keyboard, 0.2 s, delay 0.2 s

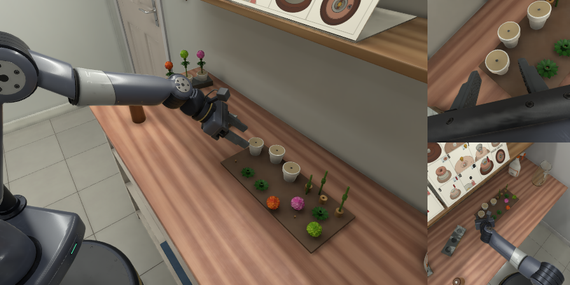R 60 492 583, 76 65 -2, -3 0 -100, 59. Base. Camera 568, -3 66 75, 100 4 0

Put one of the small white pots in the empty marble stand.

> d13 f12 x1
